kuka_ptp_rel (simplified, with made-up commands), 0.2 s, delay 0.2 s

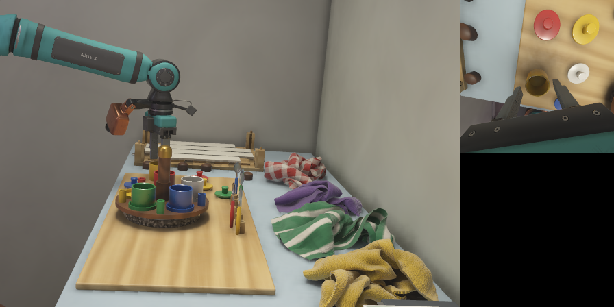R joints -17 0 102 0 77 167, 629 171 75, 0 0 -100, 50 -87 0, 62. Camera 797 -1296 428, 2 98 -22, 100 0 7

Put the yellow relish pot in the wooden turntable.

PTP_REL {A1 0.01, A2 0.05, A3 0.35, A4 0.00, A5 -0.41, A6 -0.01}
